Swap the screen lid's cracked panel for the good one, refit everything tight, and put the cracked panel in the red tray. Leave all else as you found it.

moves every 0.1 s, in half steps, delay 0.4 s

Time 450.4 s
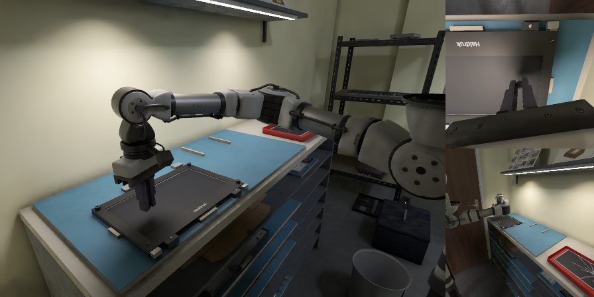C521 R456578363500600500477500403011e529532415

R505500479497480499500
hold
R501500497500498500500
hold
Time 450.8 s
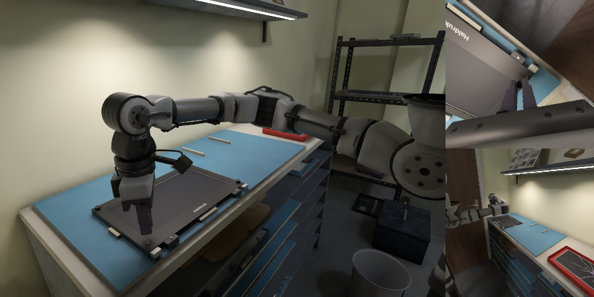C521 R461578346500600500531501405011e524532410

hold
hold
R501510502500494500500
R501518502500490500500
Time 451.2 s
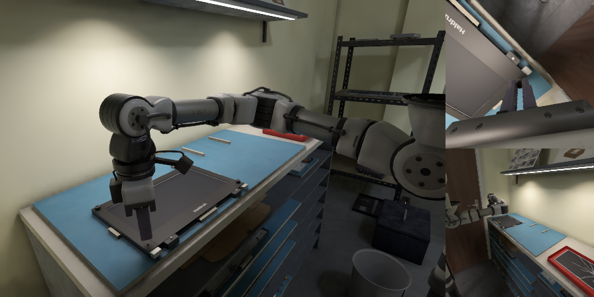C521 R461578345500600500535500406011e524532410

R501520502
R498514501
R498510501
R500508500
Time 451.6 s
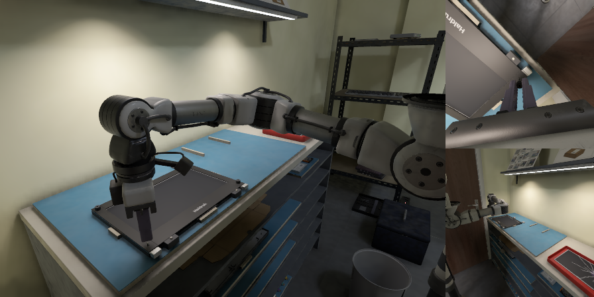C521 R461580345500600500539500408011e524533410

R500510500
R500510500
R500508500
hold
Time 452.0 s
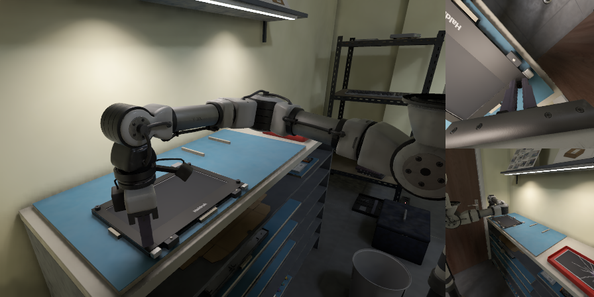C521 R461582346500600500539500408011e524535410

hold
R500502500500548500500
R500502500500598500500
R500502500500626500500e500500500
R500502500500630500500
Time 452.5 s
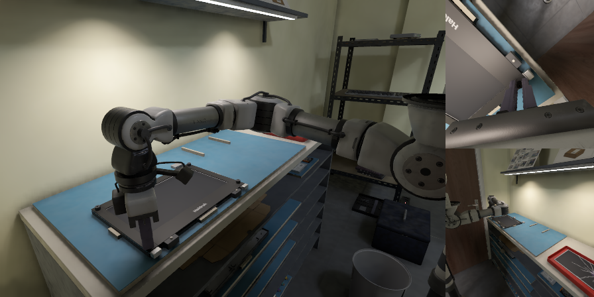C521 R461583346500600500539500408011e524535411

R500502500500630500500
R501502502500628500500
R501502502500628500500
R501502502500628500500
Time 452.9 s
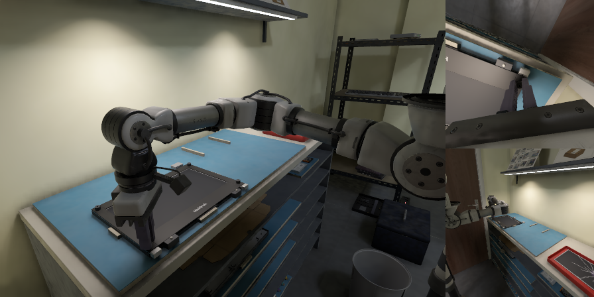C521 R461583345500600500464500407011e524534411

R501502502500628500500
R501502502500628500500
R501502502500630500500
R501502502500630500500
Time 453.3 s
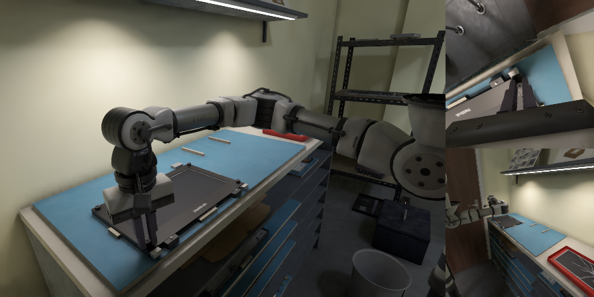C521 R461583345500600500409500459011e525532410

R501502502500628500500
R501502502500628500500
R503502501500628500500
R503502501499630498500e501486497
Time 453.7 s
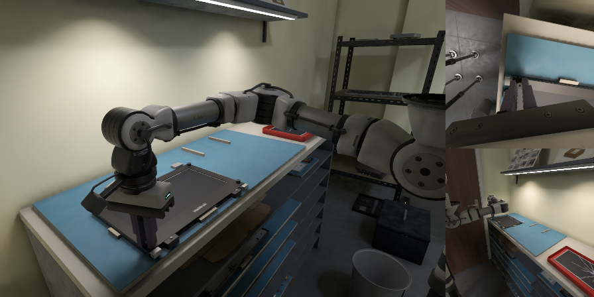C521 R461583345499600500417500556011e525528410

R503502501499628498500
R503502501499628498500
R503502501500628500500
R503502501499630498500
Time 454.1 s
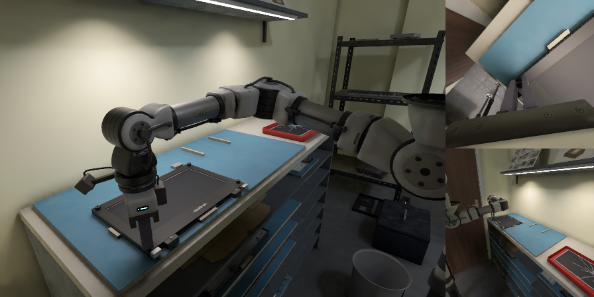C521 R461583345499600500480500598011e526524410

R503502501499628498500
R503502501499628498500
R503502501501628497500e503476492
R503502501501620497500
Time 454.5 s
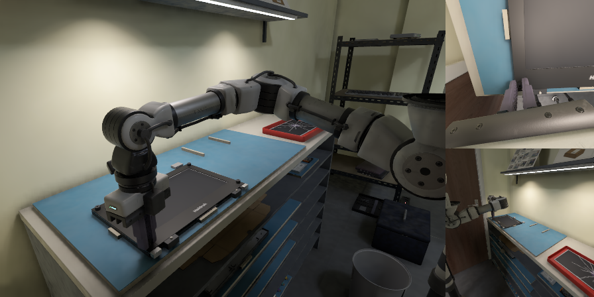C521 R461583345499600500564501577011e526520409

R503502501500580500500
hold
hold
hold
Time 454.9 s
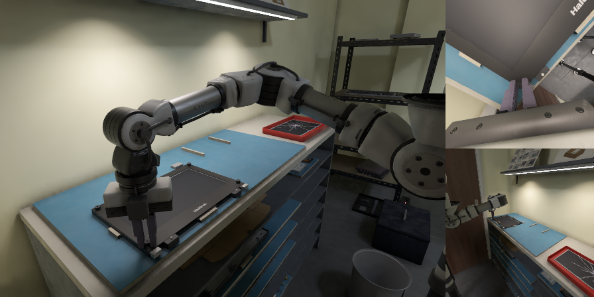C521 R461583345499600500600501498011e527515408

R500502500501498497510
R500502500501494497500
R500502500500492500500
R501502502500486500500
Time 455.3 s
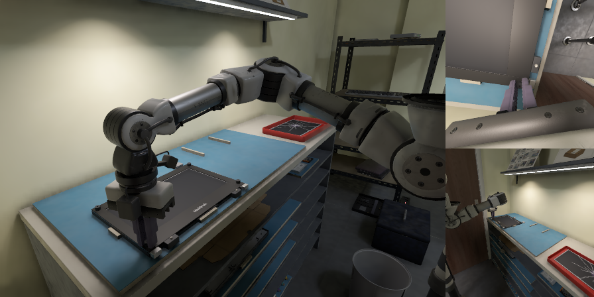C521 R461583345499600500596501474011e527513407

R500502500500446500500
R500500500500402500500
R499498498500378500500
R499498498500374500500
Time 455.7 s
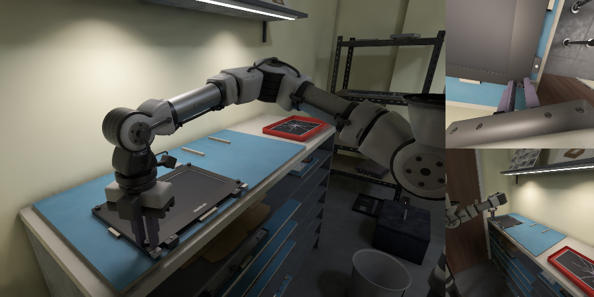C521 R461584346500600500598500481021e527514407

R499498498500372500500
R500500500500372500500
R500500500500372500500e496530506
R500500500500372500500
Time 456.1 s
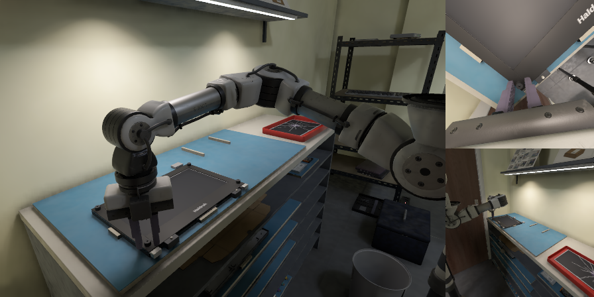C521 R461584345500600500586500551021e526518409

R500500500500372500500
R500500500500374500500
R500500500500374500500
R500500500500372500500
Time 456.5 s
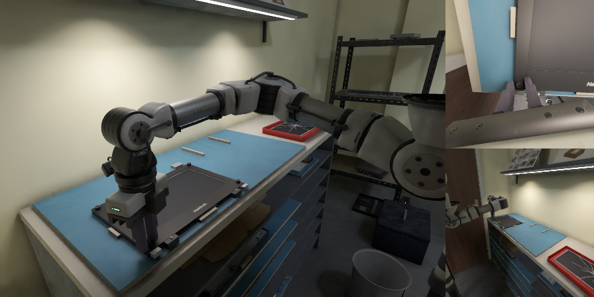C521 R461584345500600500514500599021e526524410

R500500500500372500500
R500500500500372500500
R500500500500372500500
R500500500500372500500
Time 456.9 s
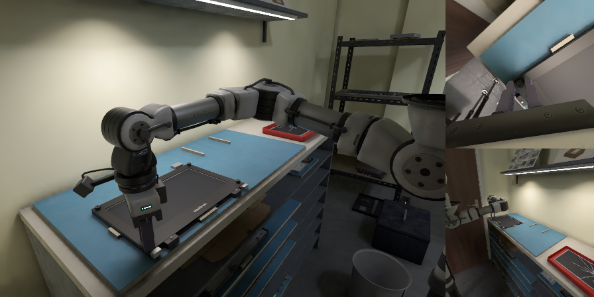C521 R461584345500600500432500573021e525527410

R500500500500374500500
R500500500500374500500
R500500500500372500500
R500500500500372500500
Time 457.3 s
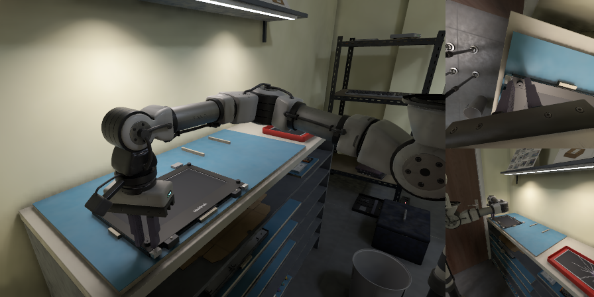C521 R461583345499600500400500493021e525530410

R500500500500372500500e498516501
R500500500500372500500
R499502498500372500500
R500500500502382499500
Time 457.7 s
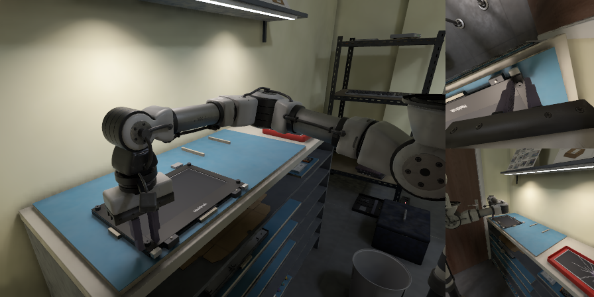C521 R461583345499600500452499412021e525533411

R500500500502422499500
R500500500500468500500
hold
hold
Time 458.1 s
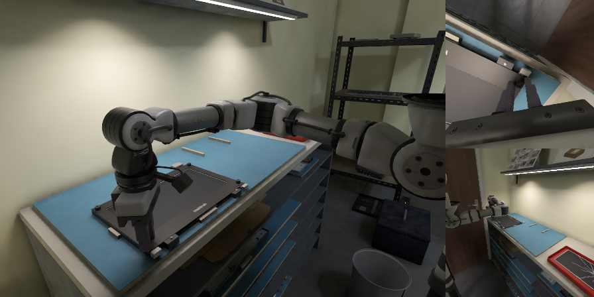C521 R461583345500600500533500406021e524535411

R500500500500500500487
hold
hold
hold
R500500500500508500500
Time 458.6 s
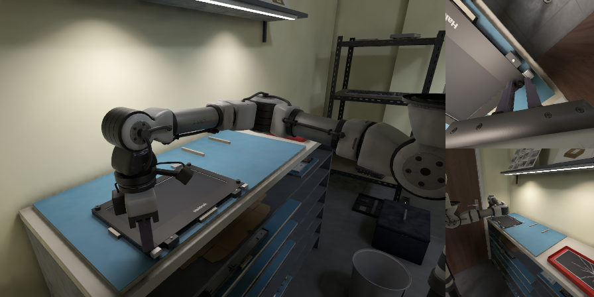C521 R461584345500600500539500408021e524536411

R500500500500550500496
R500500500500596500500
R500500500500622500500e499494498
R500500500500628500500
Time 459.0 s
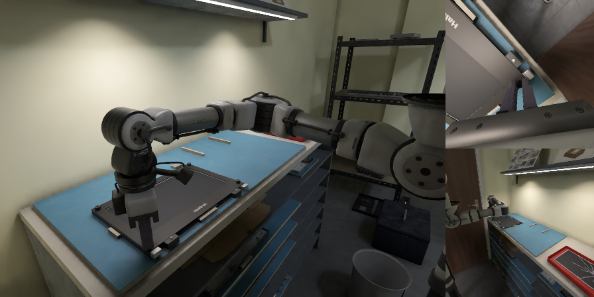C521 R461584345500600500538500407011e524535411

R500500500500628500500
R500500500500628500500
R500500500500628500500
R500500500500630500500
